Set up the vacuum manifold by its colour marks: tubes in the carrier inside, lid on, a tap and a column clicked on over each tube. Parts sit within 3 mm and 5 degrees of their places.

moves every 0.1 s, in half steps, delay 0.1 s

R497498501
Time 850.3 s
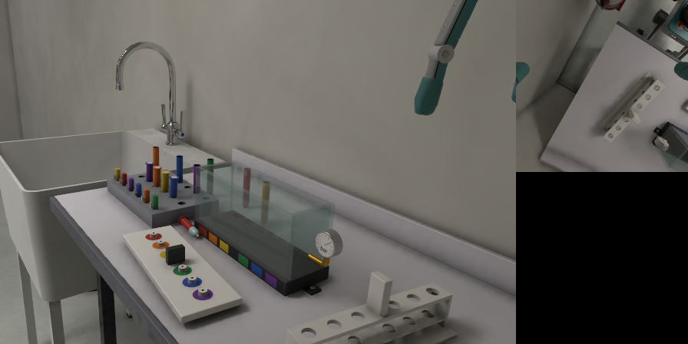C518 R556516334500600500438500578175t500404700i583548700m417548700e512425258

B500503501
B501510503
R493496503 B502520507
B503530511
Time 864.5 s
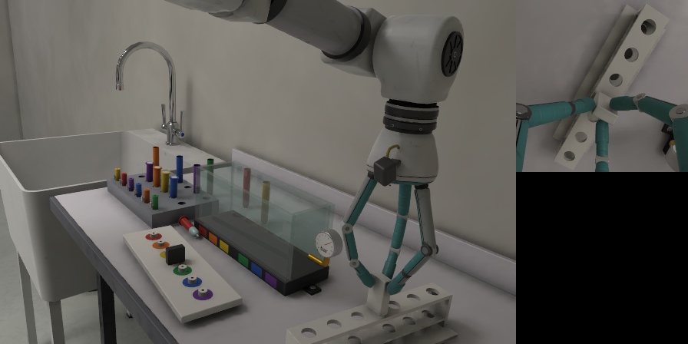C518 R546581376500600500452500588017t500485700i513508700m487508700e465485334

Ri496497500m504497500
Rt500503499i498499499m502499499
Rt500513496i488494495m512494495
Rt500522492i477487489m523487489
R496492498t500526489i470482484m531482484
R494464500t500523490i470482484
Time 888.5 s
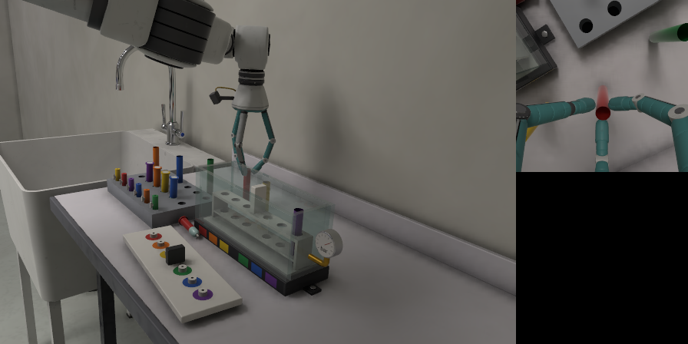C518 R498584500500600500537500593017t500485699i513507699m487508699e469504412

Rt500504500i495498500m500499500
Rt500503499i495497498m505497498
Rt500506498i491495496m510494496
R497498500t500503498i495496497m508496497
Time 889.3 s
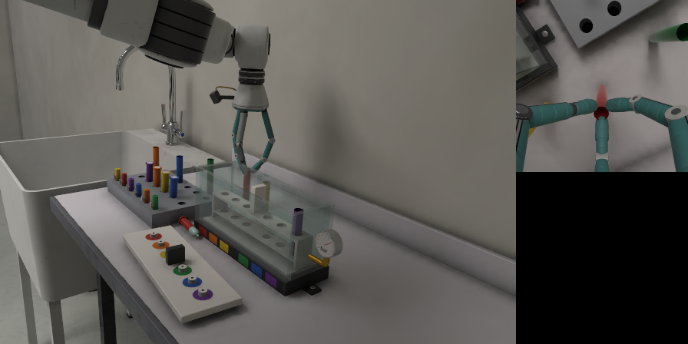C518 R498583500500600500537500593012t500487699i511506699m489506699e469504412

R490380480500484500500e520448474
R485370468500472500500
R481372455500464500500
R479386446500456500500
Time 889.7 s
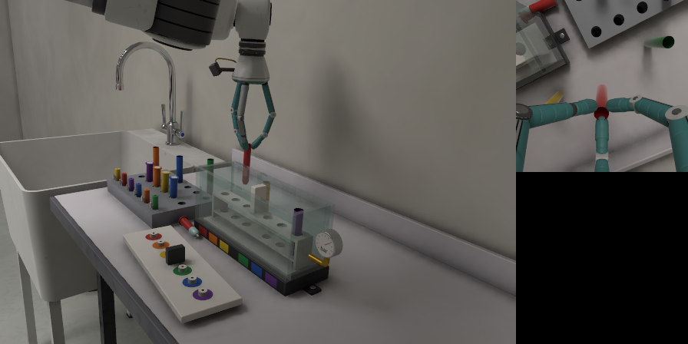C518 R497565497500600501529500596012t500487699i511506699m489507699e472496408

R479400444500452500500t500504499i494497498
R479418444499452501500t500505499i493496498m507496498
R481428442499452501500
R479442441499452501500m508496497
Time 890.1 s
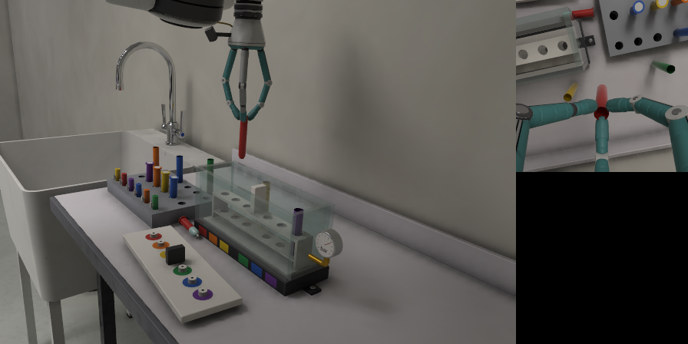C518 R495548488500600501503499600012t500487699i511506699m489507699e476490398

R478450442499452501500
R478460442499452501500
R478468442499452501500e506480447
R478478442500452500500e504486438
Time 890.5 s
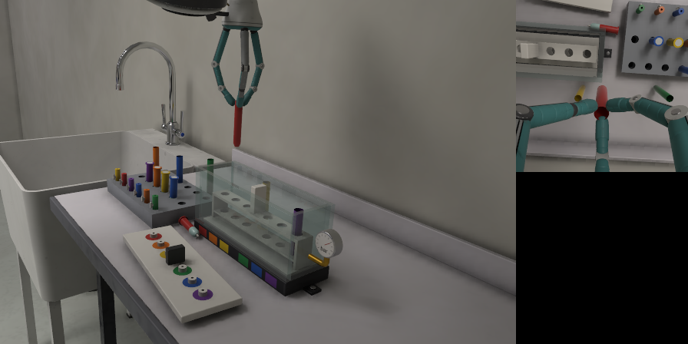C518 R491539478500600501476499597012t500488699i511506699m489507699e477487389

R478490442500452500500t500505498i492496497m508495497
R479508446500454500500
R483526454499460501500t500506498
R486540467499472501500
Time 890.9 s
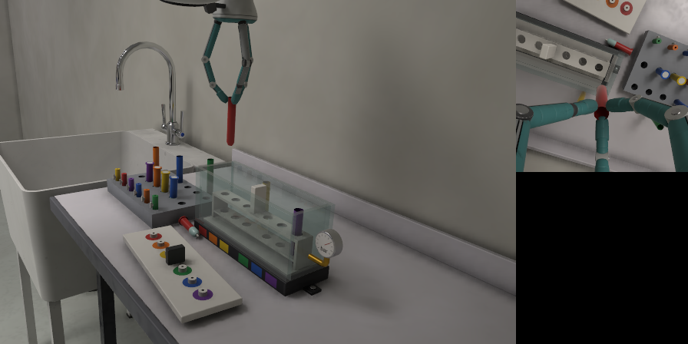C518 R489537469500600501450499587012t500488699i511506699m489506699e478485379

R491546481499484501500
R494534490
hold
hold
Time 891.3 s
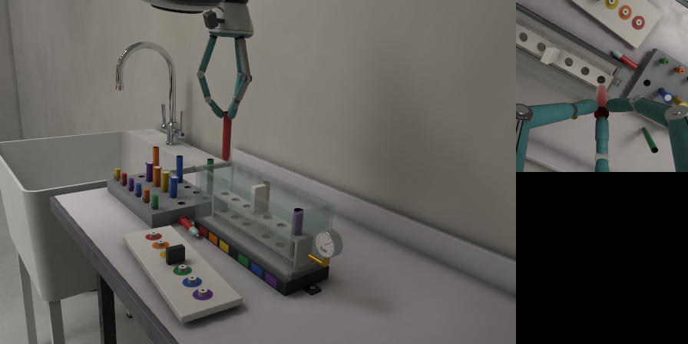C518 R487544464499600500439499579012t500488699i511506699m489506699e477487375

hold
hold
R496518501501500499500
R496540501503500497500
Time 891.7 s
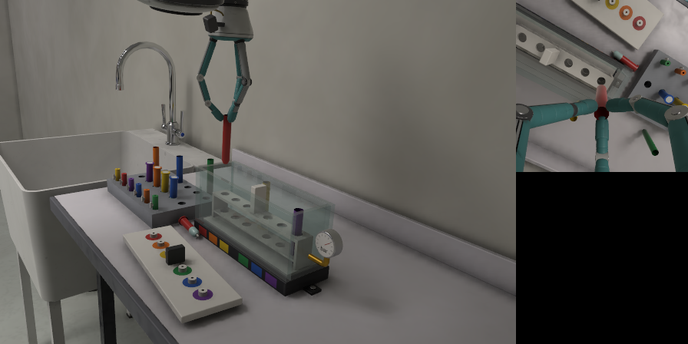C518 R487545464499600500439499579012t500488699i511506699m489506699e477487374

R494556500
R494558500
R496556498
R497558500
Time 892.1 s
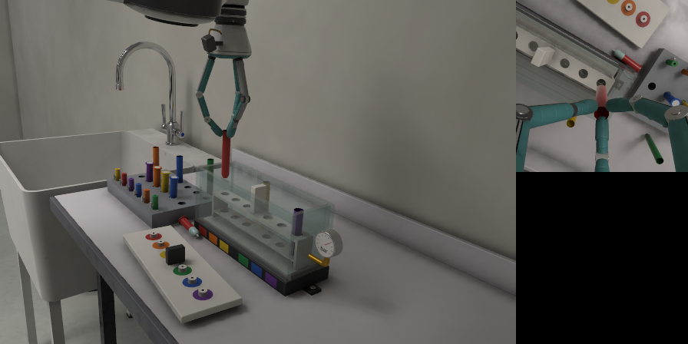C518 R487554464500600501439499579012t500488699i511506699m489506699e477490373

R497560500
R497562500
R497562500
R496560498
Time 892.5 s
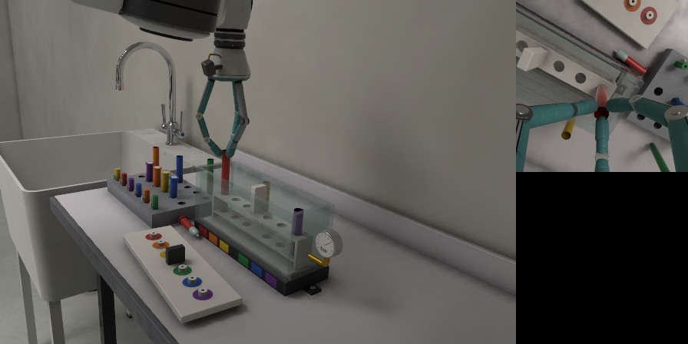C518 R487565464500600501439499579012t500488699i511506699m489506699e476494373

R496556498e497514497
R496546498
R497530500
hold
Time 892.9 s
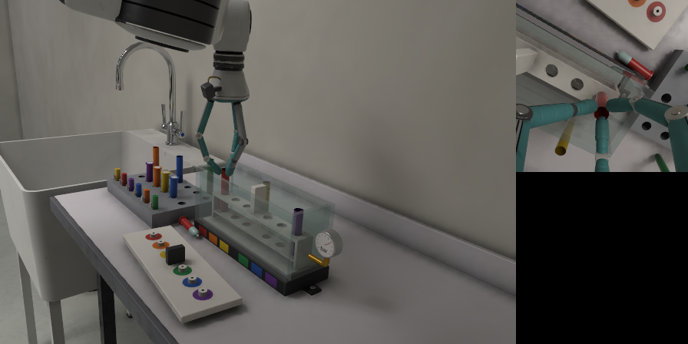C518 R487574464500600501439499579012t500488699i511506699m489506699e476497372

hold
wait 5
R496498501
R496500501
Rt500504499i494496498m506496498
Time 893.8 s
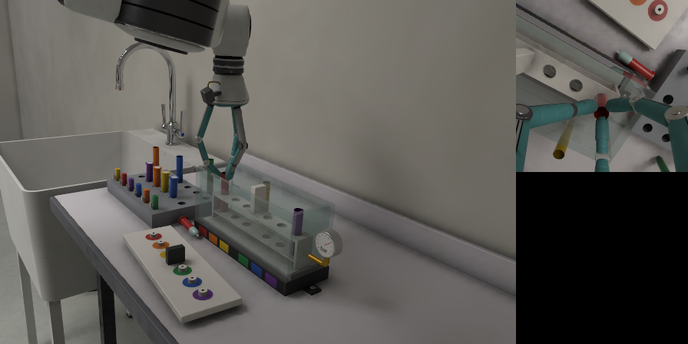C518 R487576464500600501439499579012t500488699i511506699m489506699e475497372

R497500500t500501499i498499499m502499499
Rt500499500i501500500m499500500
Rt500499500i501501500m499501500
Rt500498500i502501500m499501500
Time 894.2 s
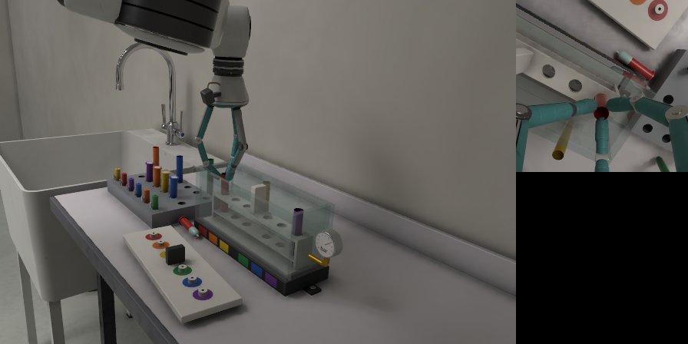C518 R487576465500600501439499579014t500486699i512506699m488507699e475498373

Rt500498500i502501500m498501500
Rt500498500i502501500m498501500
Rt500498500i502502500m498501500
hold
R497492500t500499501i501501500
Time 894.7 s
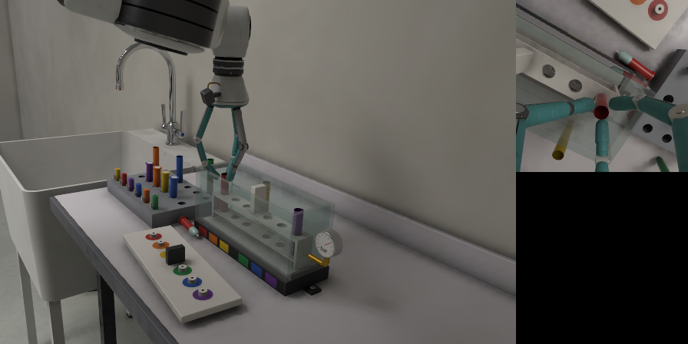C518 R487576465500600501439499579020t500483699i514508700m485509700e475498373

R496486498t500499501
R496474498
R497464500
R496452504
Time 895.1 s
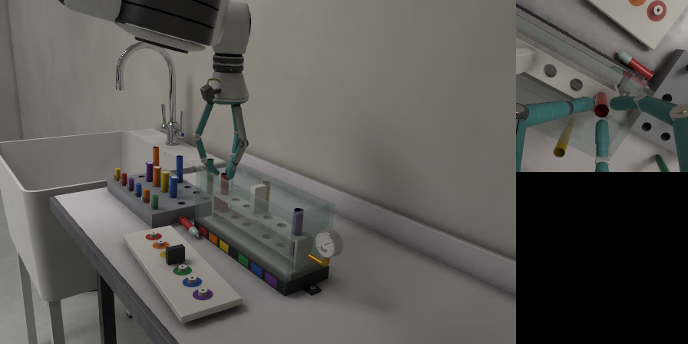C518 R487574464500600501439499579022t500482700i515509700m485509700e476497372

R494448514t500498500i502501500m498501500
R486452542499498499500
R480462574i502501500
R471476603
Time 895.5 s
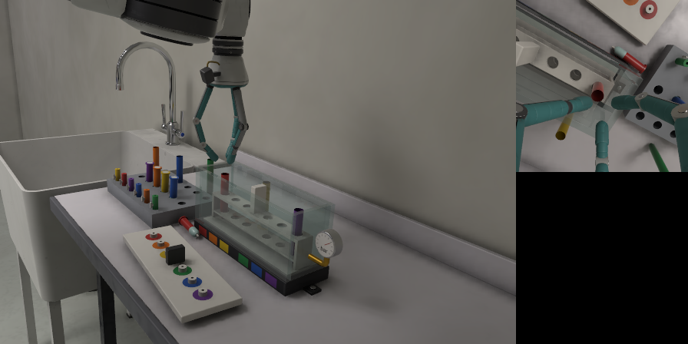C518 R486567467500600501439499579025t500481700i516509700m484509700e476495375

R468488620
R464500625e486510622
R466508627500500500500e479508623
R466518627
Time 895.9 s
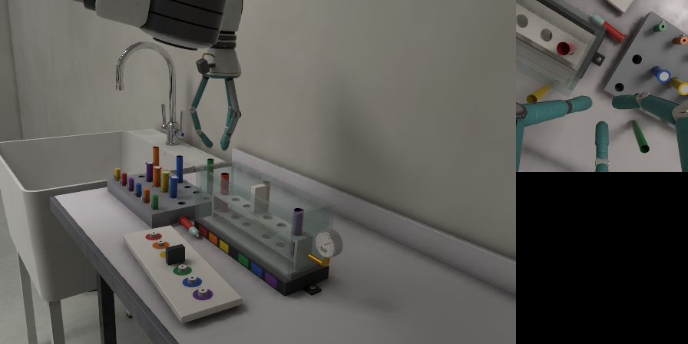C518 R482565485500600500438500579026t500480700i517510700m483510700e475497393

R466528624
R468538617
R471548603501498499500
R479552575
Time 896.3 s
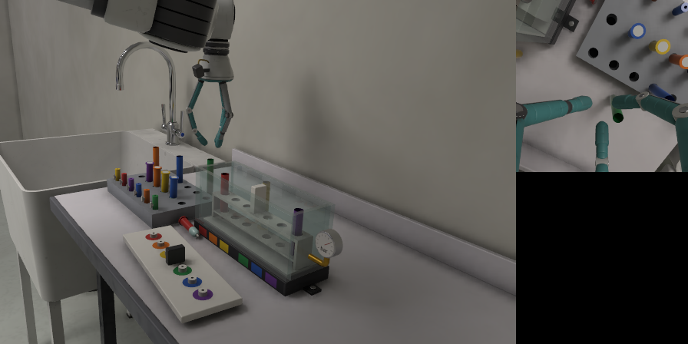C518 R476570508499600500438500579026t500480700i517510700m483510700e469499414

R485548546
R492532521501500499500
hold
hold
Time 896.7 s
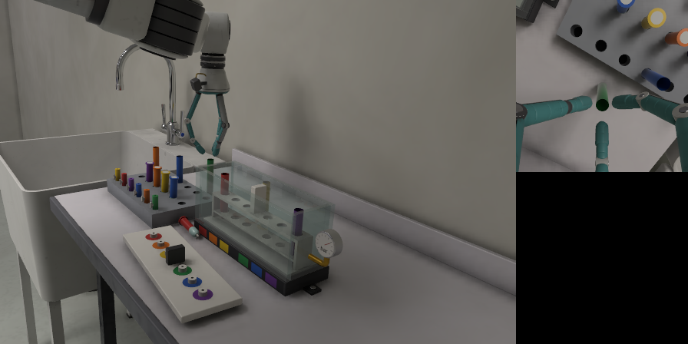C518 R474577516500600500438500578026t500480700i517510700m483510700e464502424

hold
hold
R497504500
R497510500
R497520500
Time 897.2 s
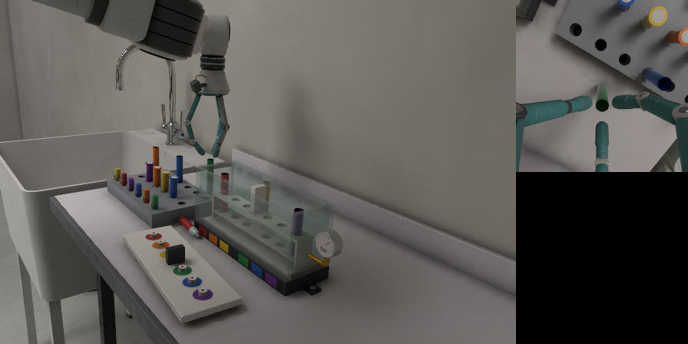C518 R474578517500600500438500578026t500480700i517510700m483510700e464503424

R497524500
R497522500
R497518500
hold
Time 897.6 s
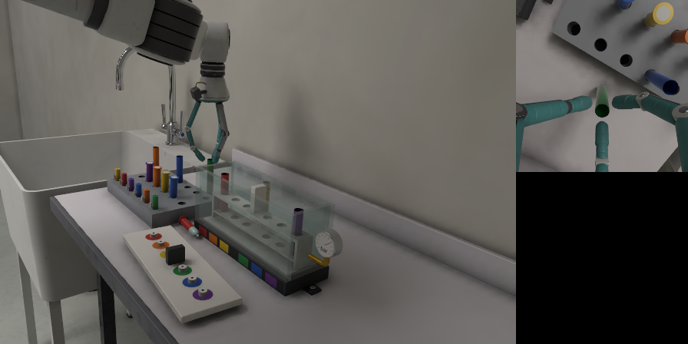C518 R474583517500600500438500578026t500480700i517510700m483510700e463505425

hold
hold
Rt500503500i497498500m503499500
Rt500506500i495497500m504497500
Rm504497500
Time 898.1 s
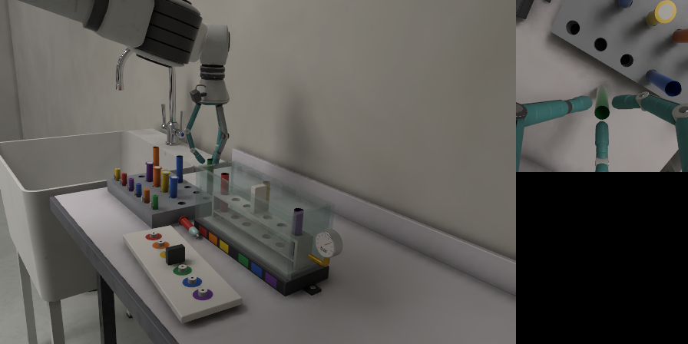C518 R474584517500600500438500578026t500480700i517510700m483510700e463505425

Rt500506500i495497500m504497500
Rt500506500i495497500m505498500
Rt500506500i495497500m505498500
R497498500t500504498i495497498m505497498
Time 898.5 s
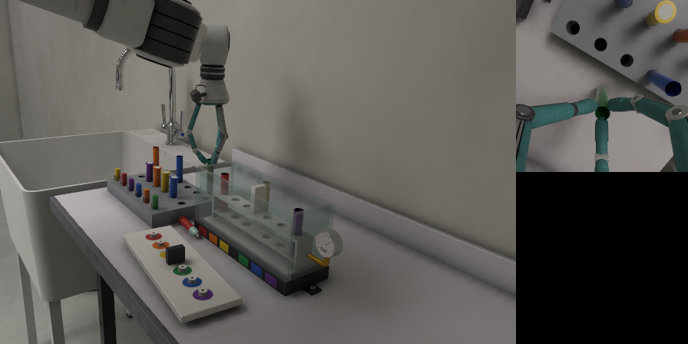C518 R474584517500600500438500578013t500488700i512507700m488507700e463505425

Rt500506496i490494495m510494495
R497494500t500506497m510493495
R496468498i491496496m509494496
R499436496m509495497e513468496
